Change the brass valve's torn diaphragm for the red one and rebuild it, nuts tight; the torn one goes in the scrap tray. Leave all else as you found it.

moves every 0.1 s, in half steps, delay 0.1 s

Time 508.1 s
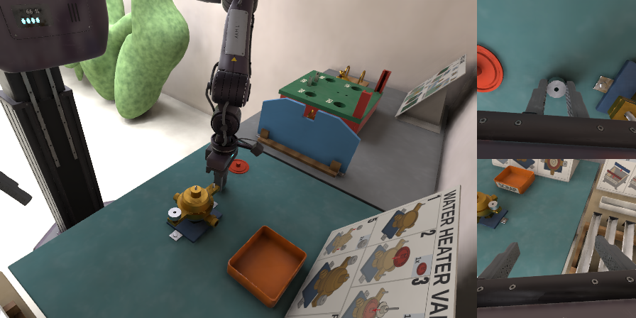C537 R419592314577560481480495402110e338482308 L500637394500600500466500406034e501523454

hold
hold
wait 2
L499476503500504500500
L501454502500510500500
L499446498500522500500
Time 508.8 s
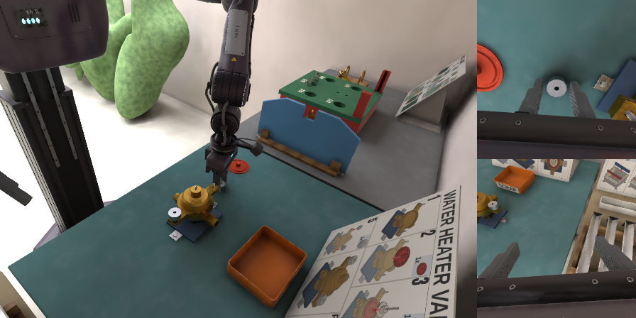C537 R419592313577560481480495402110e338482308 L500635394500600500465500406038e501522454

L494446496500532500500
L493448490500536500500
L491450487501538502500
L487454480501538502500
L483456475500538500500
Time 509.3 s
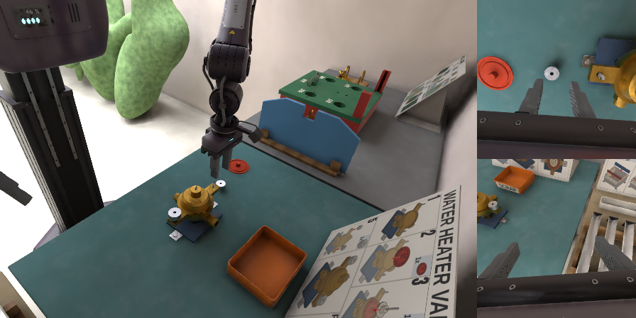C537 R419592313577560481480495402110e338482308 L499621391500600500440500420038e501513455

L480460470500538500500
L481466467500536500500
L479470463500536500500e490474463
L477474460500536500500
L475478459500536500500
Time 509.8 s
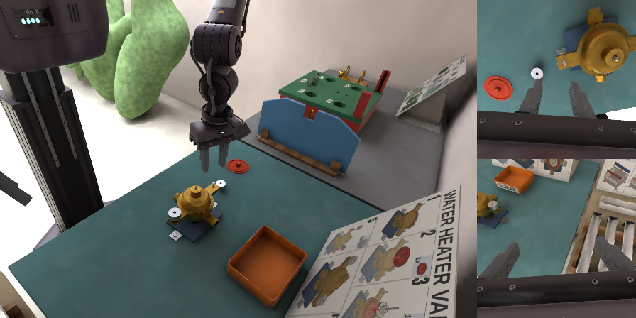C537 R419592313577560481480495402110e339482308 L494611382500600500415500447038e499506448

L475482459500538500500
L476486458500538500500
L476490456498536501500
L475492455498536501500
L474494457500536500500
